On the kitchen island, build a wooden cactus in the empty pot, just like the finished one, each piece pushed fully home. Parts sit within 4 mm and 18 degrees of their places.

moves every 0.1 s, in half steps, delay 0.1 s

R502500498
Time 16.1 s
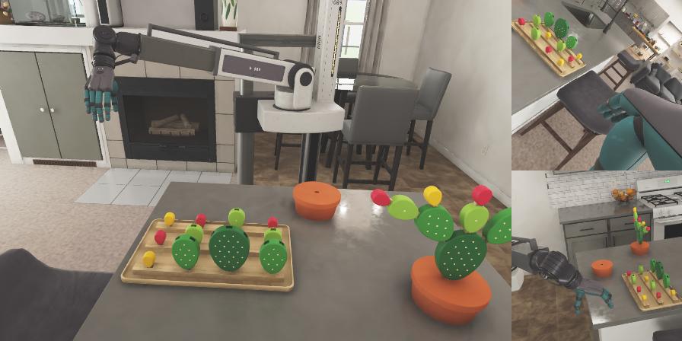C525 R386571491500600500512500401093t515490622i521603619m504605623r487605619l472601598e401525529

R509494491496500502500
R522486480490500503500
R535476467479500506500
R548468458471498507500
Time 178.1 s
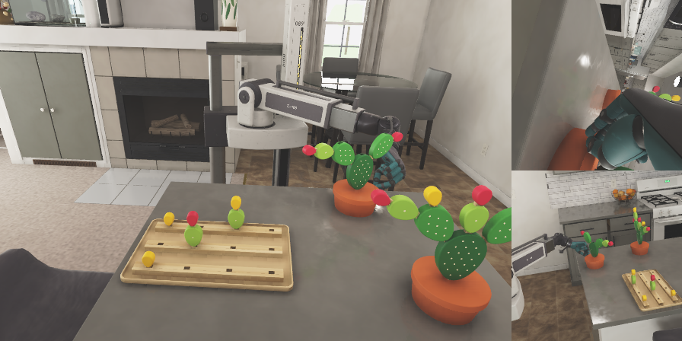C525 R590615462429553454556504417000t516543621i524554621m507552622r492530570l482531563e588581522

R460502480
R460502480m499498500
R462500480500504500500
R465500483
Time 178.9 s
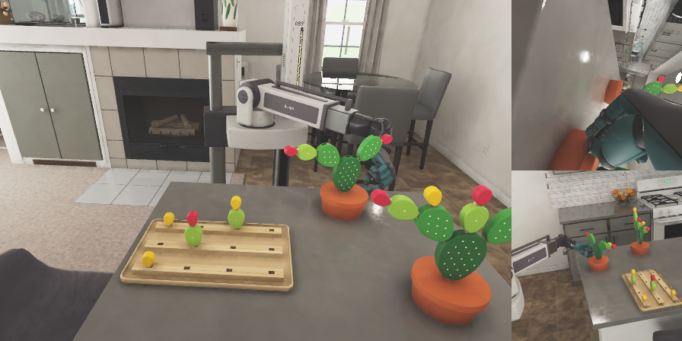C525 R581615458428553456555504416000t516543621i524554621m506552622r492530570l482531563e581582519

R487500493
hold
hold
hold
hold
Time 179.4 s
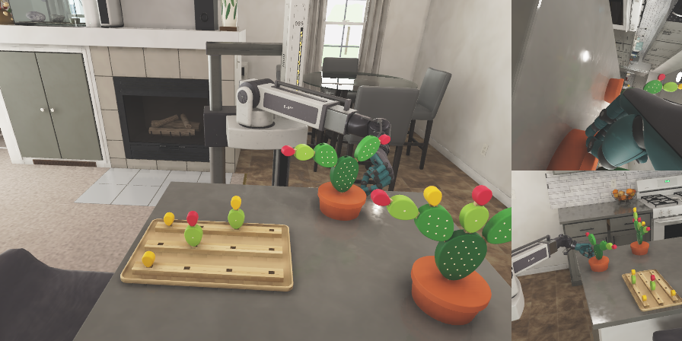C525 R580615458427553456554504416000t516543621i524554621m506552623r492530570l482531563e580582518

hold
R490500495500502500500
R486500495
R480500494500504500500
R475500492
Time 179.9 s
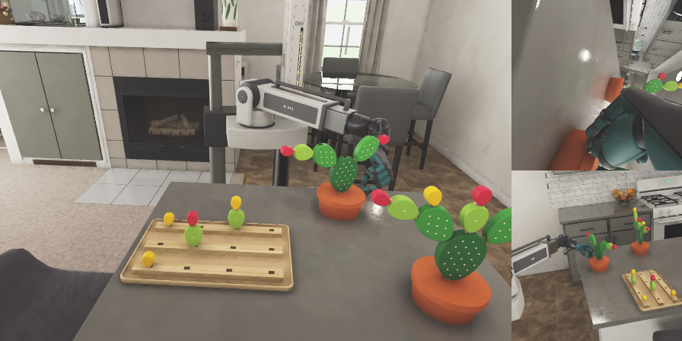C525 R579615457427553456554504416000t516543621i524554621m506552623r492530570l482531563e580582518

R469500489500504500500
R461500486
R459502486500504500500
R459502486
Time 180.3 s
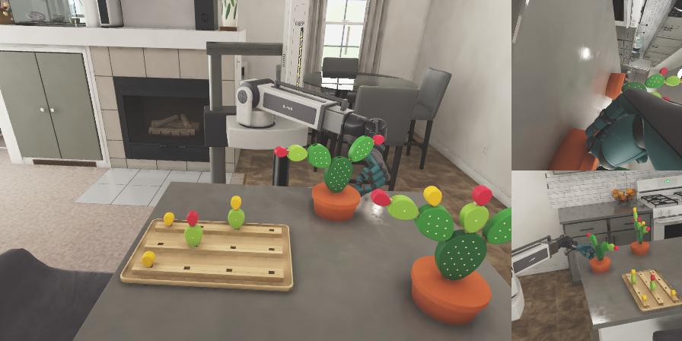C525 R574615456427553458552504415000t516543621i524554621m506551622r492530570l482531563e576582517

R459500486500504500500
R457500486
R459502484500504500500
R459502484500504500500
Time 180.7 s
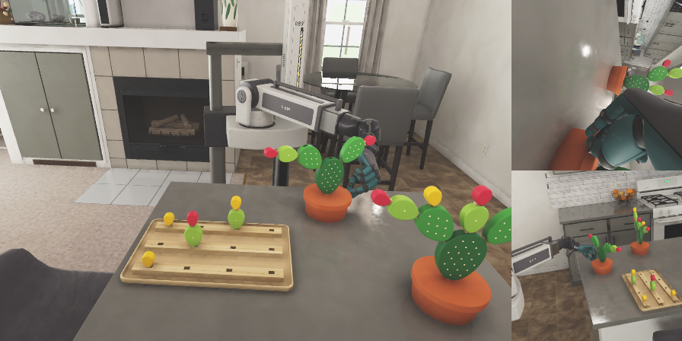C525 R568615454426553459551504414000t516543621i524554621m506551622r492530570l482531563e571582515

R457500486500504500500
R455500486500504500500
R463502487500504500500
R475502490500504500500
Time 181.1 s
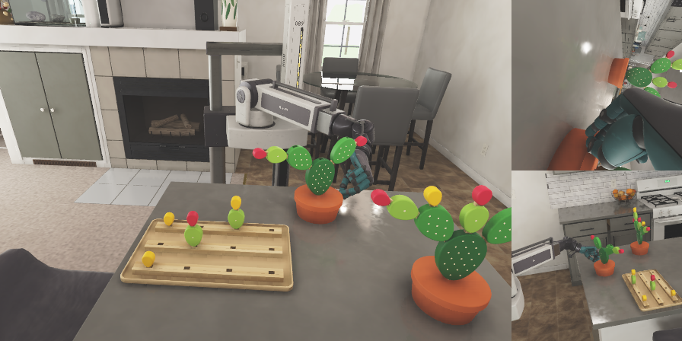C525 R561615452425553460549504413000t516543621i524554621m506551622r492530570l482531563e566582514

hold
hold
hold
hold
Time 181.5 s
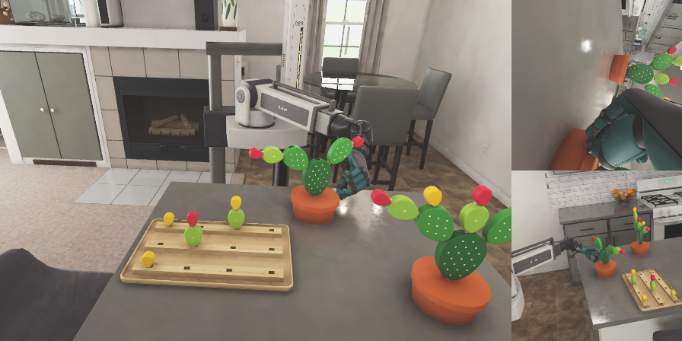C525 R560615451425553461549504413000t516543621i524554621m506551622r492530570l482531563e566582513

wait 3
R494500497
hold
R496500500
R505496513t500498500i500503500m500504500r499500501l501501502
R518486528t499489501i501511502m500513501r499501503l500501505
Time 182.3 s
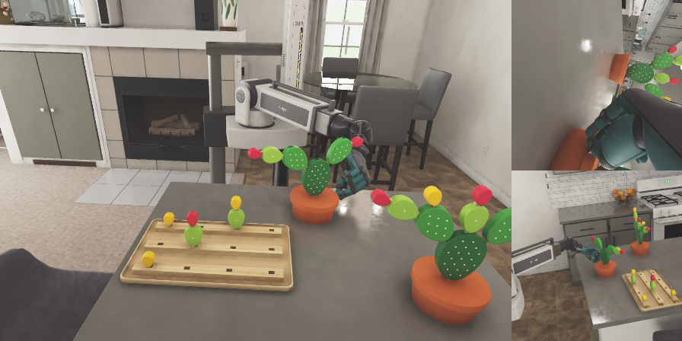C525 R561614453425553461548504413000t516542621i524554621m506552622r492530571l482531563e566581514

R525460536t499482501i500516502m500517500r499502505l500501506
R529434539t500484501i500514501m500516500r500501503l500501506
R531418539m500509500r500501502l500501503
R533412539r500500502l500501502
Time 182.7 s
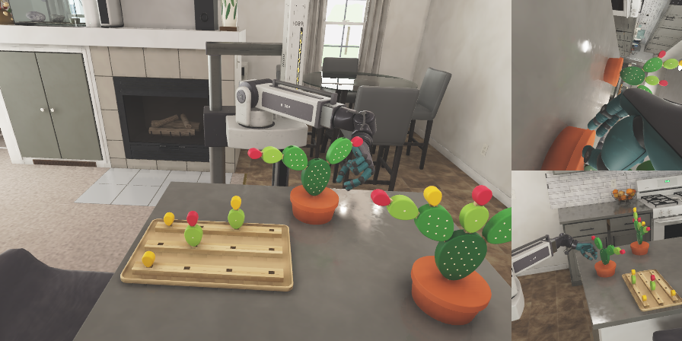C525 R567602461425553461548504413031t515525622i524571623m506571623r491532576l482532569e571571522

R525408536t500499500
R515404536
R493404528
R472406518502502500500
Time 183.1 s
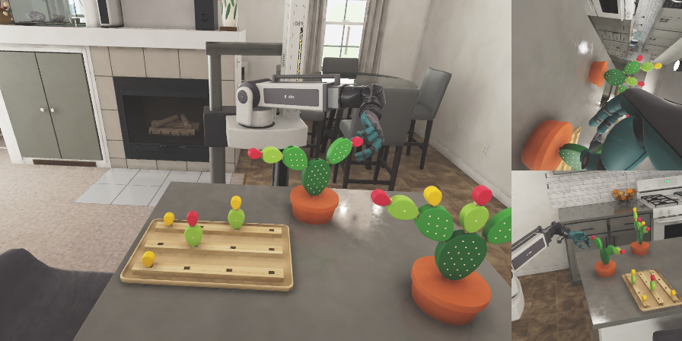C525 R570581469425553461549504413033t515524622i524572623m506572623r491532578l481532570e573555528

R448414501502504496500
R429426481503506490500
R417450458504510482500
R413470442504514474500
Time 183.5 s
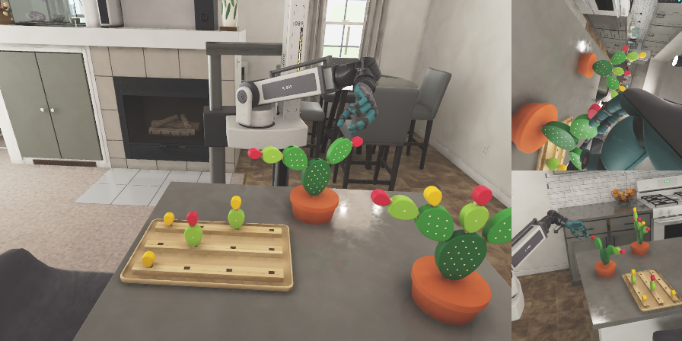C525 R557566467428560465545502411033t515524622i524572623m506572623r491532578l481532570e561540524

R410480435505514472500
R410484435505514472500
R410484435505514472500
R410486433505514470500
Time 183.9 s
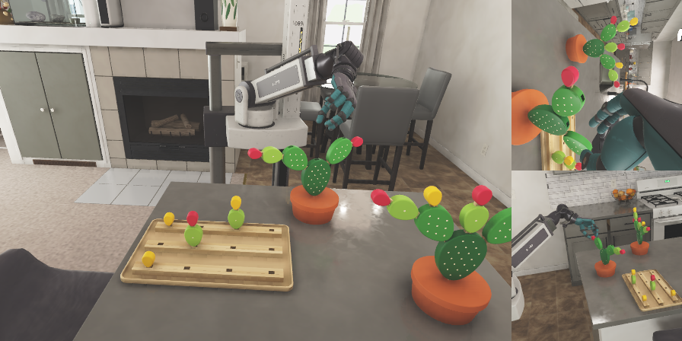C525 R540563455438574474536498407033t515524622i524572623m506572623r491532578l481532570e544532510

R410486433505514470500
R410486433505514472500
R410488435505514472500
R410490435505514472500
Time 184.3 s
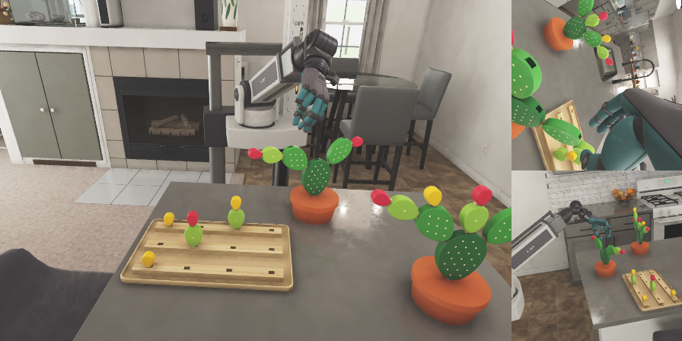C525 R519560439456589485524495403033t515524622i524572623m506572623r491532578l481532570e525526495

R410496435505512472500
R409506437505512472500
R409516437504512474500
R411526440504512476500
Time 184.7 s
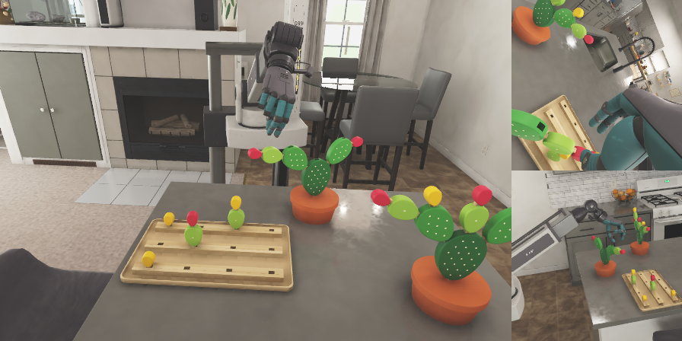C525 R500561426475596492514496401033t515524622i524572623m506572623r491532578l481532570e504523480

R413536444504512478500
R415544446504510478500
R418550448502510480500
R420554448502510482500
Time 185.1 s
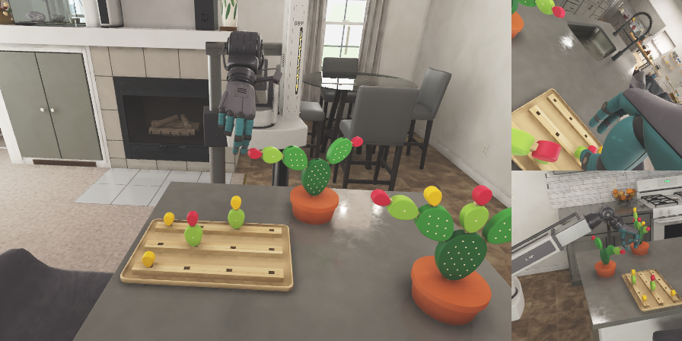C525 R484569415489599497506498400033t515524622i524572623m506572623r491532578l481532570e484529467

R422556451504508482500
R422554451504508482500
R426552453504510482500
R432552458501508484500
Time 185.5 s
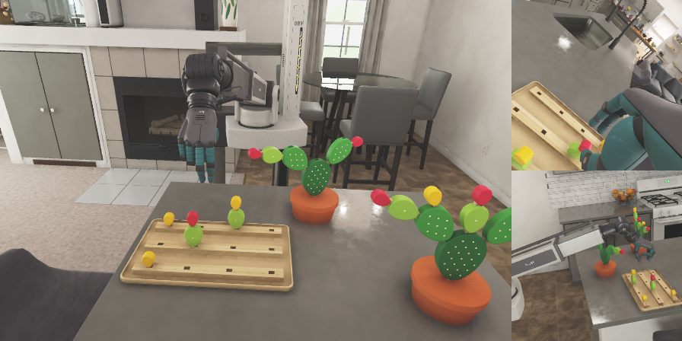C525 R466583404505600501498501400033t515524622i524572623m506572623r491532578l481532570e465538455

R456548472501506490500
R483542486
R496526496
R500508500500500500500
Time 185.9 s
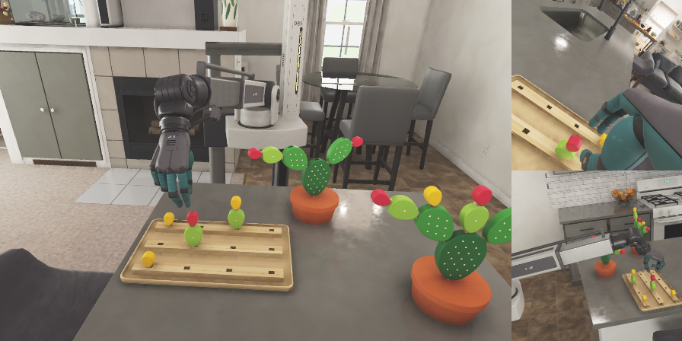C525 R460591400510600501496501400033t515524622i524572623m506572623r491532578l481532570e459546451

hold
hold
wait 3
R502500498
hold
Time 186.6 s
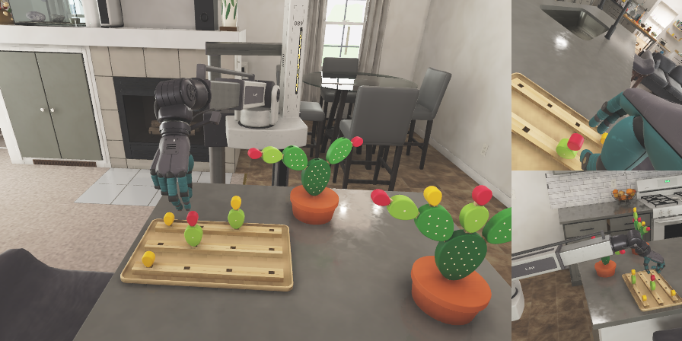C525 R460591400510600501496502400033t515524622i524572623m506572623r491532578l481532570e459546451

hold
hold
R502516498498500500500
R506534499t500502500i500499500m500498500
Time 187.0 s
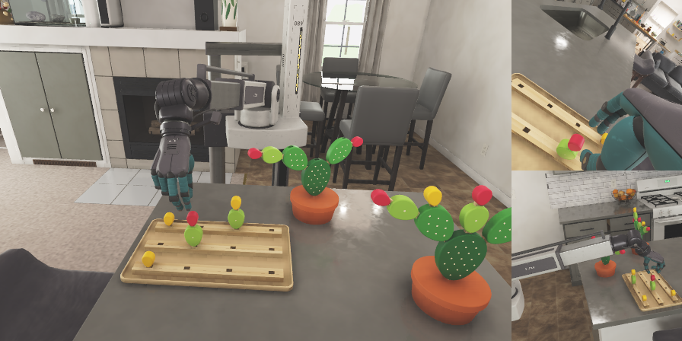C525 R461593400510600500496501400033t515524622i524572623m506572623r491532578l481532570e459547452

R508546499498500500500t500505500i500496500m500495500
R508552499i500496500m500495500
R508556499498500500500t500504500i500495500m500495500
R506556497t500504500i500495500m500495500
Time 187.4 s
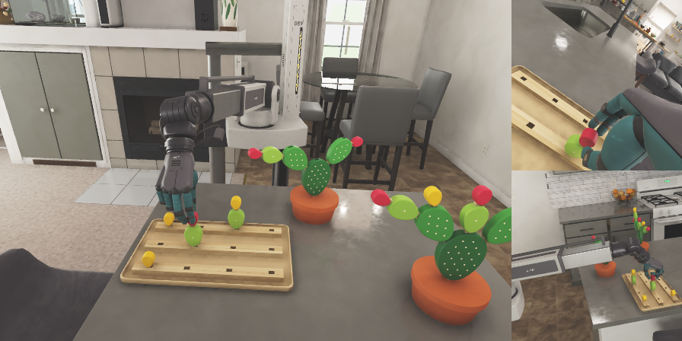C525 R463604400510599499496499400023t515529622i524567623m506566623r491532578l481532570e461557452

R504548498t500504500i500495500m500495500
R504536498t500504500i500495500m500495500
R502520500t500504500i500495499m500494500
Rt500501499i499500500m500499499
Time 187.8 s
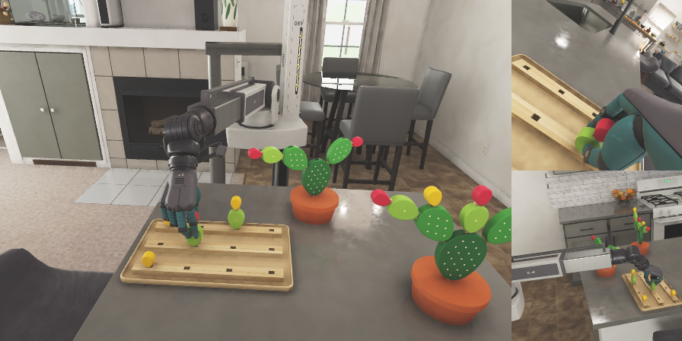C525 R463612399510599499496499400015t515531623i524561623m506561624r491532578l481532570e462564452

Rt500507497i499498499m500497498r500499498l501500499
Rt501513495i499496499m500495497r500499496l502499496
R500500498t501514495i499494499m500493497r500499496
Rt501513496i499494499r500499496l502499496
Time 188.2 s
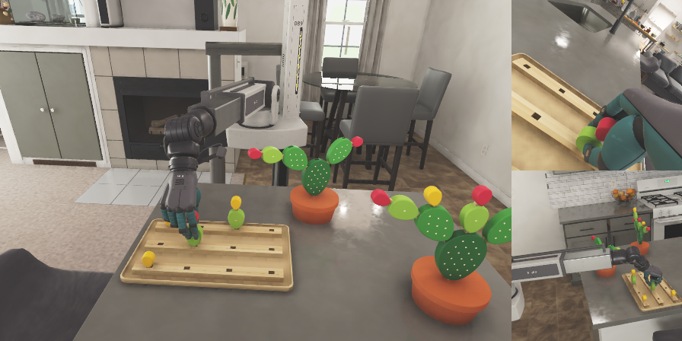C525 R463612399510599499496499400014t516533621i524562623m507561623r492531575l483531566e462564452

Rt501512496r500499496l502500496
Rr500499496l501500496
Rm499493497r500499496l501499496
Rr500499496l500499496
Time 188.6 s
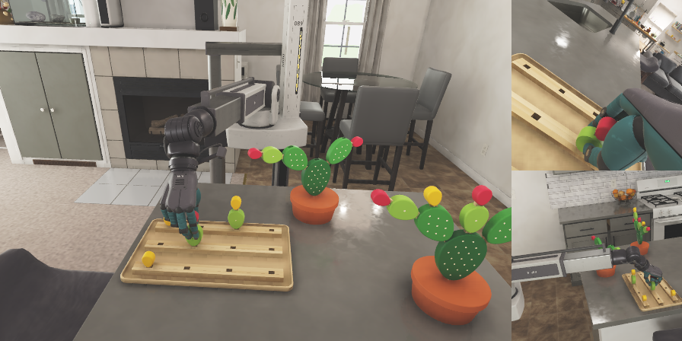C525 R463612399510599499496499400014t515533621i523561623m506561623r492529570l483530561e462564452

Rr500499496
Rr500499496l500500498
Rr500500496l501501498
hold
R500496500
R500480500r500500497
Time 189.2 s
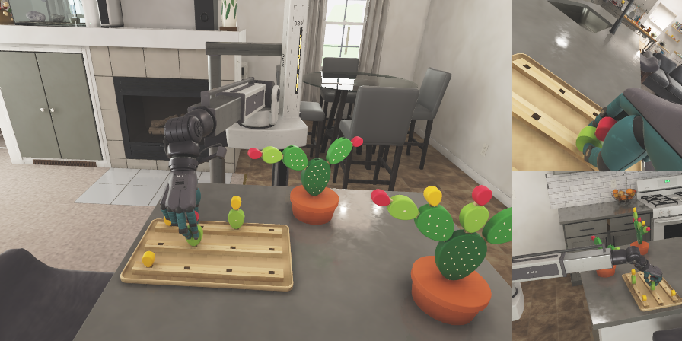C525 R463612399510599499496499400014t515533621i523561623m506561623r492529566l484531557e462563452

R502458500
R508438503500498500500
R515424509
R527414517500496498500
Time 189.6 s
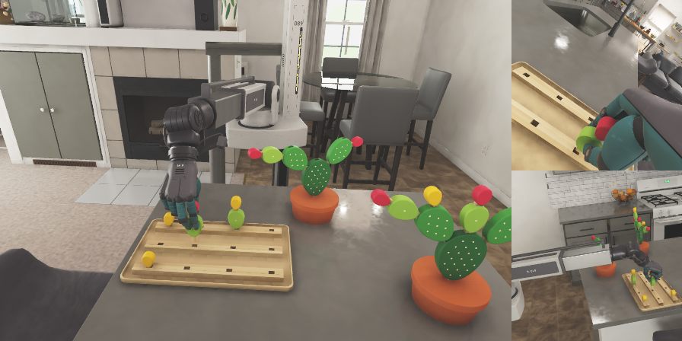C525 R464601400510599499497499400013t515533621i523561623m506561623r492529565l484531556e463553453

R538410522500494498500
R542408522500492500500
R540408524502492500500
R542408524502494498500
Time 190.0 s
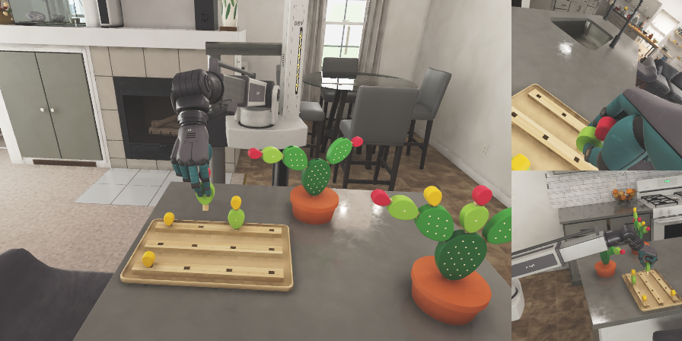C525 R473581405510599499501499400013t515533621i523561623m506561623r492529565l484531556e469536458

R544410524500494498500
R550416529500492498500
R559424534500490498500
R569436538500490498500
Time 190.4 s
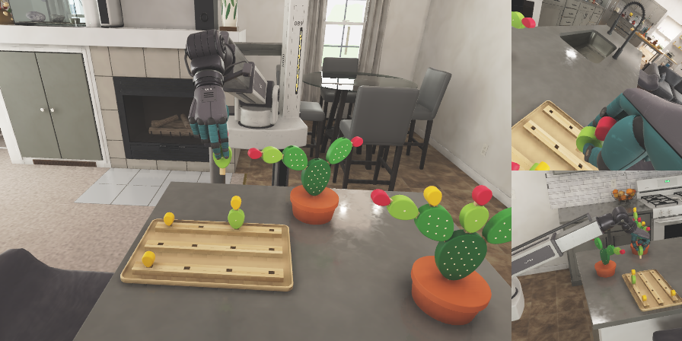C525 R483562411511599500506499400013t515533621i523561623m506561623r492529565l484531556e477520463

R576450545502488498500
R584468548502486498500
R588480548500486498500
R588492550500486496500
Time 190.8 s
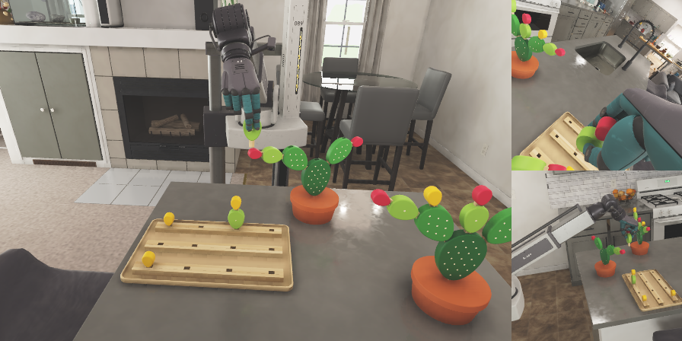C525 R503552423512599501517499401013t515533621i523561623m506561623r492529565l484531556e490514472

R588498550502486496500
R590502550502486498500
R590502550502486498500
R588506550500486496500
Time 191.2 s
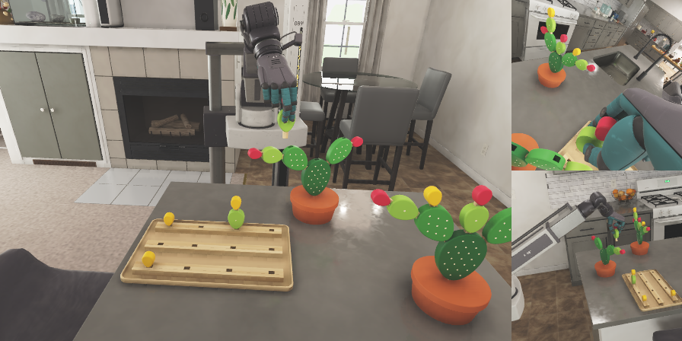C525 R523552435513599503527500404013t515533621i523561623m506561623r492529565l484531556e504514481

R582516548500486496500
R563542536502490498500
R542566522502494498500
R521564510500496498500
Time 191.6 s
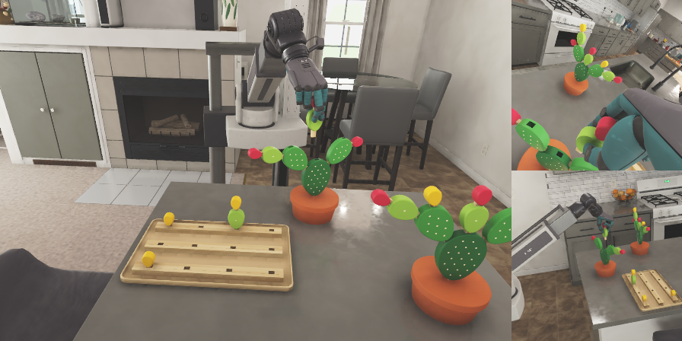C525 R536558443513599504533500406013t515533621i523561623m506561623r492529565l484531556e514522488

R508548503
R500526500
hold
hold
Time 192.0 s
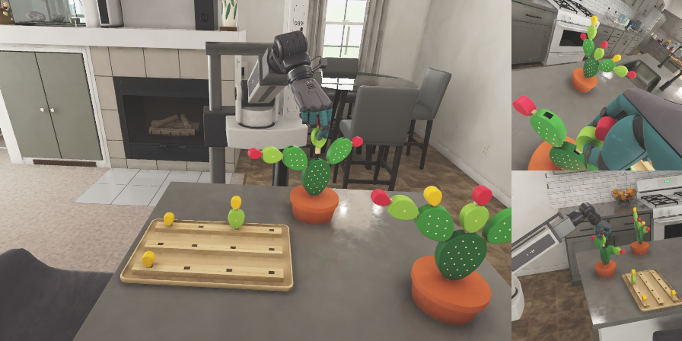C525 R538567444514599504535499406013t515533621i523561623m506561623r492529565l484531556e514528489

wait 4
R496500498
hold
hold
hold
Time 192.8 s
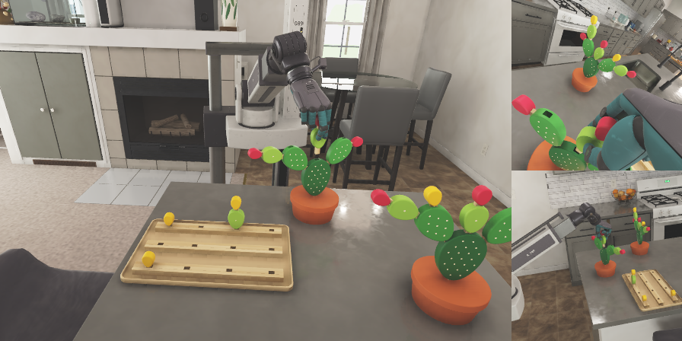C525 R538567444514599504535499406013t515533621i523561623m506561623r492529565l484531556e514528489

R498504496502498498500t500512496i500495499l500500501
R499508494502494498500
R499510492500494498500
R497510494500494498500
R498510496
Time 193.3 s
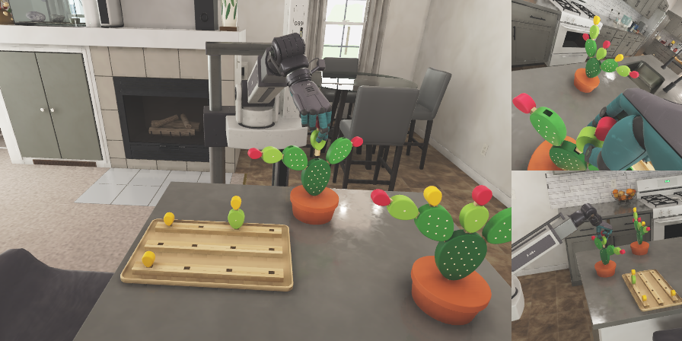C525 R538568443515599505538499408013t515533621i524561623m506561623r492529564l483531556e512529487

R498510498
R500508498
R500506498
R498506498
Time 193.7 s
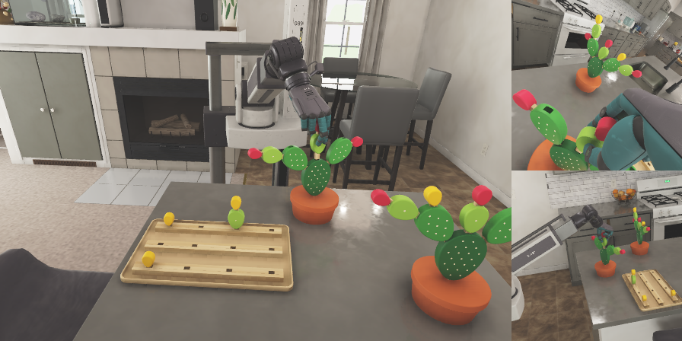C525 R538570443515599506539499408013t515533621i524561623m506561623r492529564l483531556e512531487

R498506498
hold
hold
R500502500500502502500t502515494i499493498m499491496
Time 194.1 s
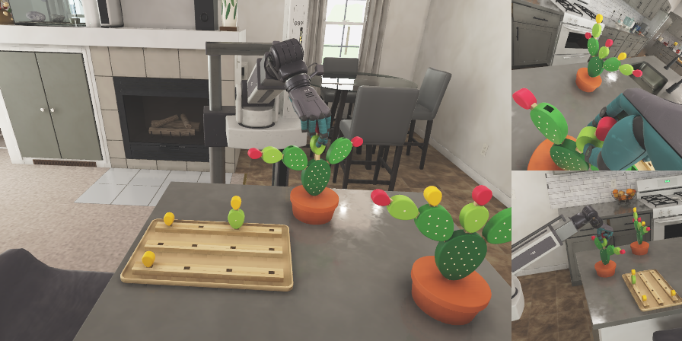C525 R538571443515599506539499408013t515533621i524561623m506561623r492529564l483531556e512531487

R502504500499504506500t503526488i498488496m499485493l501500502
R502506500498504504500t505532484i497484495m499482491
R500510498l501500501
R498512498i497483495m499482491
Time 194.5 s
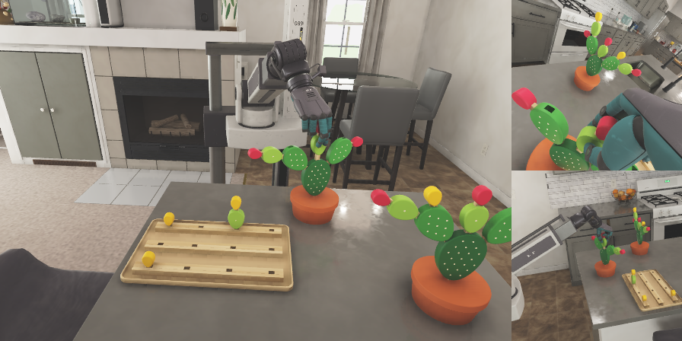C525 R539571443513599504537499407012t515534621i524561623m506561623r492529564l483531557e514532488

R498512498500500500500
R500512498
R500514498
R500516498
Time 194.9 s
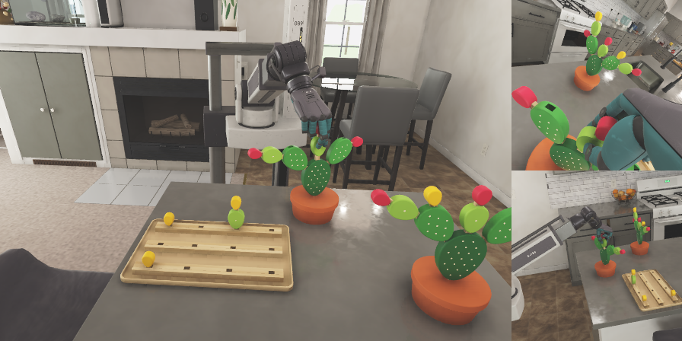C525 R539572443513599504537498407012t515533621i525560622m506560622r492529564l483531557e514533489

R498516498
R498516498
R500514498
R500514498
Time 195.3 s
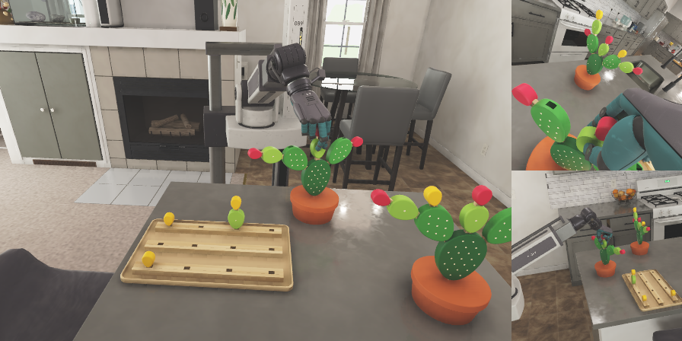C525 R539574443513599504537499407012t515533621i525560622m506560622r492529564l483531557e514534489

R500516498
R500516498
R498516498
R498516498
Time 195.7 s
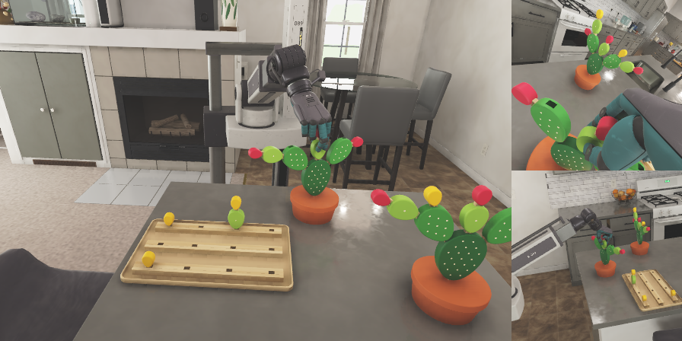C525 R539575443513599504537498407012t515533621i525560622m506560622r492529564l483531557e514535489

Rt504533483m499483492
hold
hold
R500510498
R500506498
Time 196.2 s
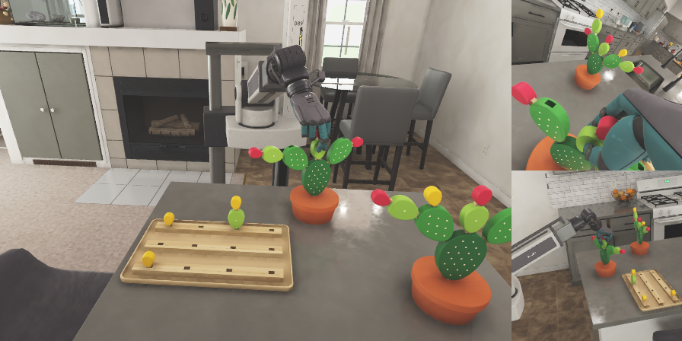C525 R539575443513599504537499407012t515533621i525560622m508560622r492529564l483531557e514535489

hold
R498506500
hold
hold
R500508498t504530485i497486495m497485492
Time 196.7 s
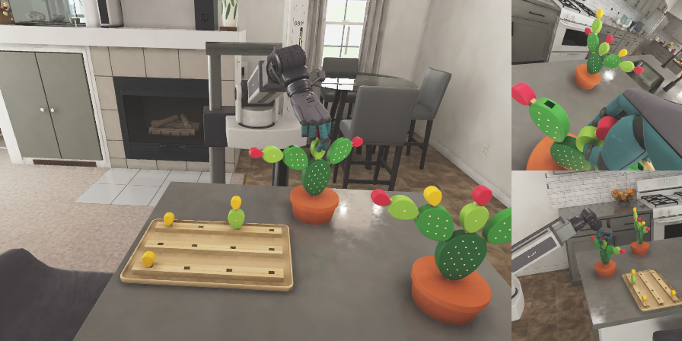C525 R539575443513599504537499407012t515533621i525560622m508560622r492529564l483531557e514534489

Rt502514495i498494498m498493497r500500499l500500501
Rt500499500i500499500m501500500r500499500l500499500
R498504498i500500501m501500500r499500500l501500500
R498498498m501501500r500501500l501500500
R498488498t500500499i500501500r500501500
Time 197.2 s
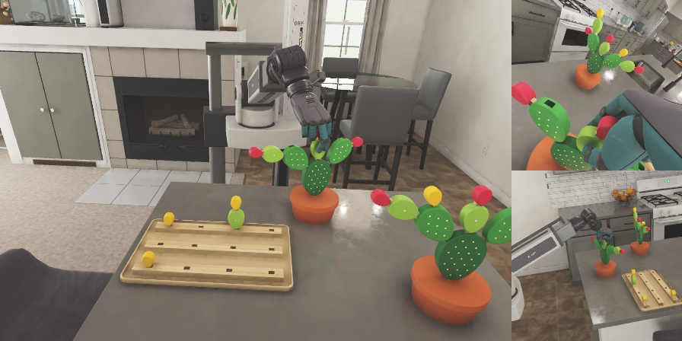C525 R539575443513599504537499407016t515530622i525561623m508561623r492528565l483530557e514534489

R496476498t500499499i500502500m500502499
R492462495t500496500i500506501m500505500r500500502l500500502
R490440495t500492500i499509500m499508500r499500503l499501508
R482424494t500494501i499508500m499507501l499500507
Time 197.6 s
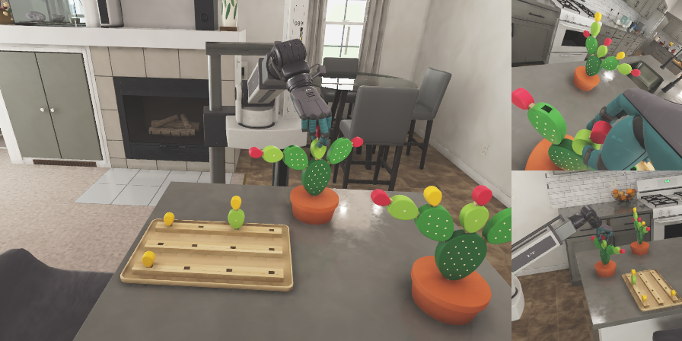C525 R538566443513599504537499407026t515526621i525567624m508567623r492529567l483531559e513527488

R461434484500506496500i499504499r499502508l500500507
R438458474501512494500m499502500l500501507
R419486464503516492500r500502506
R409510461503520490500r500501503l500502504
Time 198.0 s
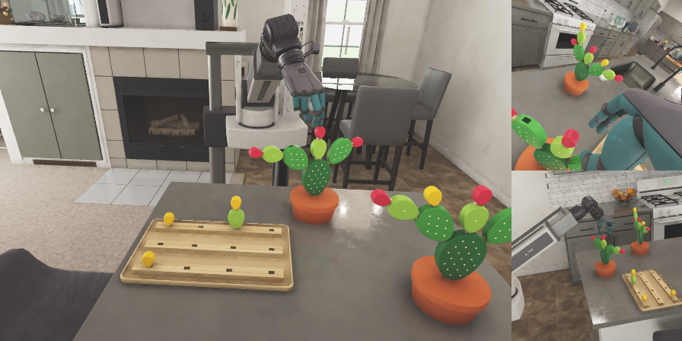C525 R528556439516599503531498405033t515523622i524571623m507571623r491531575l482531567e503519484

R403520459503522490500t500501500r500500502
R403522459501522490500l500501502
R403522459501522490500
R405520461503520490500
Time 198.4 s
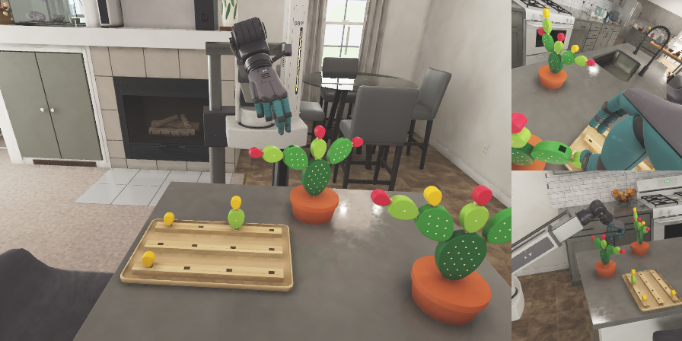C525 R505560429526596502513498401033t515524622i524571623m507572623r491531578l482532570e486523478

R405520459503520490500
R405524459501522490500
R411536464501520492500
R423552469501518494500
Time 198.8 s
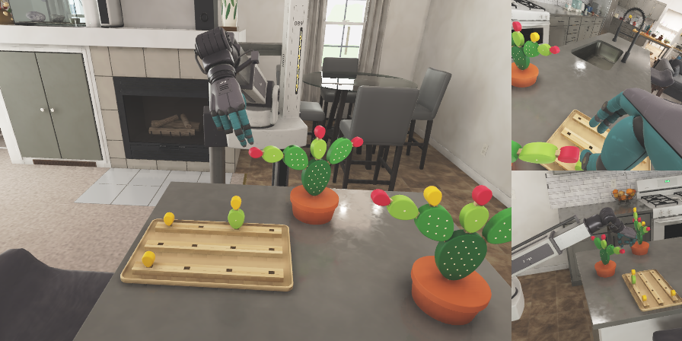C525 R487565422533594499500499400033t515524622i524571623m507572623r491531578l482532570e470529472

R448574477500512496500
R473590487500506498500
R491594493500504500500
R500588498
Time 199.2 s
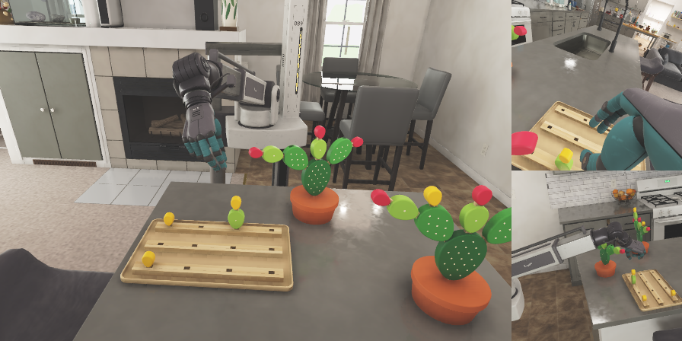C525 R477584417536593497492500400033t515524622i524571623m507572623r491531578l482532570e464544471

R508568499
R510548499
R506526499
hold
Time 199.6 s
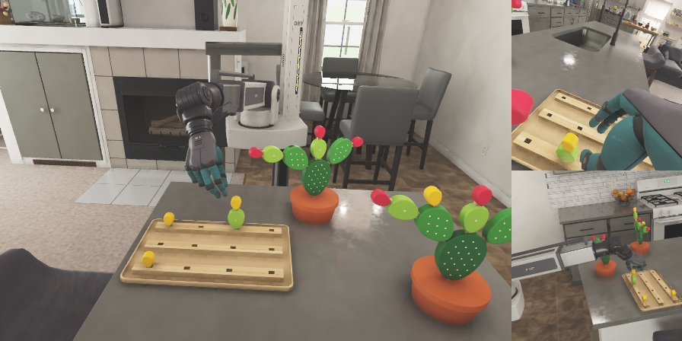C525 R479595417536593497492500400033t515524622i524571623m507572623r491531578l482532570e466553471

hold
hold
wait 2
R502500498
hold
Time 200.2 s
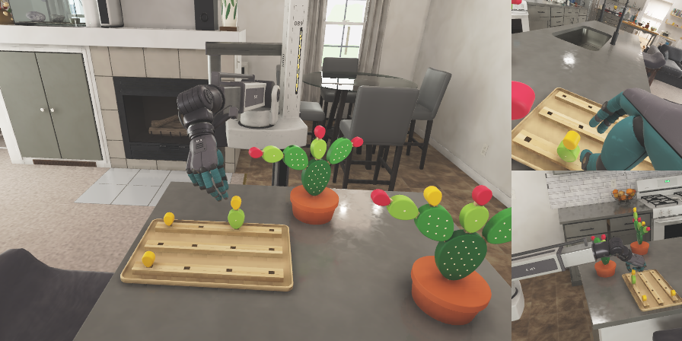C525 R479595417536593497492500400033t515524622i524571623m507572623r491531578l482532570e466553471

hold
hold
R508520501t500504500i500499500m500497500
R516542501t500505500i500498500m500495500
R522556500t500505500
